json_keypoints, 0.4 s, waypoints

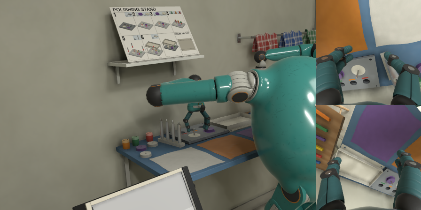R 464 -180 181, -1 0 -100, -73 68 1, 126, tips 0 -75 146, 12 74 147, -12 74 147. L 377 271 103, -1 -1 -100, 3 100 -1, 74, tips 0 46 145, 12 -45 147, -12 -45 146. Base. Camera -974 928 558, 93 -31 -21, -33 -94 -7
{"right": {"points": [464.4, -180.7, 301.4, 517.4, -229.8, 180.9, 410.2, -130.6, 181.8], "thumb": [0.0, -74.9, 145.6], "index": [11.5, 73.6, 146.7], "middle": [-11.5, 73.6, 146.7]}, "left": {"points": [377.5, 271.7, 222.8, 378.2, 317.4, 102.4, 375.4, 223.6, 103.3], "thumb": [0.0, 46.2, 145.1], "index": [11.5, -44.9, 146.7], "middle": [-11.5, -44.5, 146.4]}, "base": [0.0, 0.0, 0.000]}

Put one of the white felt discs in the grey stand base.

{"right": {"points": [464.5, -180.4, 301.4, 517.5, -229.7, 181.0, 410.3, -130.4, 181.8]}, "left": {"points": [357.1, 421.5, 210.1, 355.4, 467.2, 89.5, 357.9, 372.9, 90.6], "thumb": [0.0, 46.3, 145.0], "index": [11.5, -44.9, 146.6], "middle": [-11.5, -44.4, 146.3]}, "base": [-0.1, -0.3, 0.000]}
